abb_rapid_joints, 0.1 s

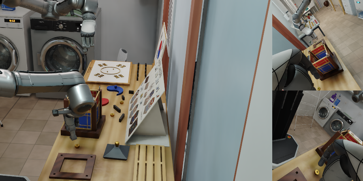R joints 47 58 -61 96 110 -70 -83, 528 -259 122, -3 2 -100, -45 89 3, 26, tips 15 21 122, 17 79 123, 7 47 80, -11 43 71. L joints 23 62 -18 131 90 -76 -25, 482 249 292, 0 0 -100, -17 98 0, 17, tips 15 -27 134, 16 -75 136, 7 -46 80, -11 -44 71. Torso joints 850. Base. Camera 848 -1397 842, -6 91 -41, 100 9 4
T_ROB_R: MoveAbsJ [46.5,58.2,-61.3,95.6,110.4,-69.9,-82.8], vmax, fine, tool0;
T_ROB_R: g_MoveTo 25.9;
T_ROB_R: Set_thumb [14.8,21.1,122.2];
T_ROB_R: Set_index [16.8,79.2,123.2];
T_ROB_R: Set_middle [6.8,47.3,80.2];
T_ROB_R: Set_ring [-10.6,43.3,70.9];
T_ROB_L: MoveAbsJ [23.1,62.4,-18.0,130.8,90.1,-76.3,-24.8], vmax, fine, tool0;
T_ROB_L: g_MoveTo 16.9;
T_ROB_L: Set_thumb [14.8,-27.5,133.7];
T_ROB_L: Set_index [16.4,-74.7,135.5];
T_ROB_L: Set_middle [6.7,-46.4,80.0];
T_ROB_L: Set_ring [-10.7,-43.6,70.9];
Set_torso [850.3];
Set_base [0.0,0.0,0.0];

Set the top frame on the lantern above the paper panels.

T_ROB_R: MoveAbsJ [42.3,60.4,-59.6,91.7,110.0,-64.7,-82.6], vmax, fine, tool0;
T_ROB_R: g_MoveTo 25.2;
T_ROB_R: Set_thumb [14.8,22.1,122.2];
T_ROB_R: Set_index [16.7,78.8,123.5];
T_ROB_R: Set_middle [6.8,46.3,80.4];
T_ROB_R: Set_ring [-10.6,43.1,70.6];
T_ROB_L: g_MoveTo 17.2;
T_ROB_L: Set_thumb [14.7,-27.0,134.2];
T_ROB_L: Set_index [16.0,-74.7,135.5];
T_ROB_L: Set_middle [6.6,-46.6,79.9];
T_ROB_L: Set_ring [-10.7,-43.5,70.4];
Set_base [-0.2,0.0,0.0];
